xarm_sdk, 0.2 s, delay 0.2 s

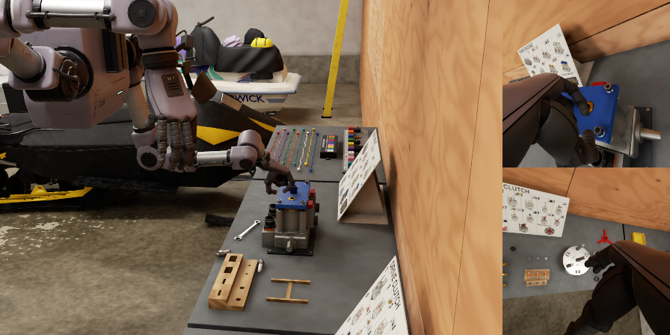R 377 -456 1452, -40 23 -89, 71 -54 -46, 96, tips 15 -12 123, 26 105 124, 5 106 125, -16 106 122, -40 102 103. L 484 396 1009, 0 0 -100, -77 -64 -1, 10, tips 16 -28 108, 22 -64 110, 5 -43 74, -11 -40 66, -27 -38 59. Base. Camera 692 -1421 1753, -16 93 -33, 99 16 -2
right.set_servo_cartesian([376.6, -456.0, 1451.7, -152.7, 2.8, 54.3])
right.set_gripper_position(850)
right.move_thumb(15.1, -12.1, 123.1)
right.move_index(25.9, 105.4, 124.4)
right.move_middle(5.0, 106.3, 125.3)
right.move_ring(-16.1, 106.2, 121.7)
right.move_little(-39.7, 102.0, 103.2)
left.set_servo_cartesian([484.1, 396.2, 1008.6, -179.7, 0.1, -50.0])
left.set_gripper_position(93)
left.move_thumb(16.1, -28.4, 107.9)
left.move_index(22.4, -64.3, 110.0)
left.move_middle(5.0, -43.5, 74.0)
left.move_ring(-11.3, -39.8, 66.1)
left.move_little(-27.0, -37.5, 59.4)
base.move(0.0, 0.0, 0.0)

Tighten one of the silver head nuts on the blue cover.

right.set_servo_cartesian([376.6, -456.0, 1451.6, -152.7, 2.8, 54.3])
right.move_thumb(15.0, -12.0, 123.1)
left.set_servo_cartesian([484.2, 396.0, 1008.3, -179.7, 0.1, -50.1])
left.set_gripper_position(89)
left.move_thumb(16.0, -27.8, 107.9)
left.move_index(22.4, -64.4, 110.0)
left.move_middle(5.0, -43.5, 73.5)
left.move_ring(-11.3, -39.8, 65.9)
left.move_little(-27.1, -37.6, 59.1)
base.move(25.2, 5.2, 0.0)
